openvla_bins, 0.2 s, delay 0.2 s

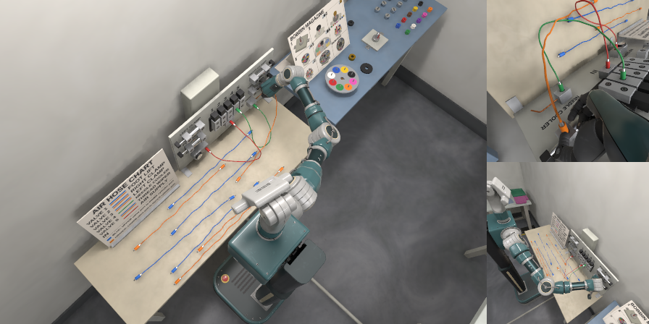R 112 -363 1798, -25 -40 88, -61 77 18, 11, tips 19 27 106, 18 64 108, 6 43 68, -10 43 59, -22 41 54. Base. Camera 1702, 4 -39 -92

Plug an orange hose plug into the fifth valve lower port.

145 154 113 105 139 143 26 128 128 128 128 128 128 128 128 128 128 128 128 128 128 128 128 128 128
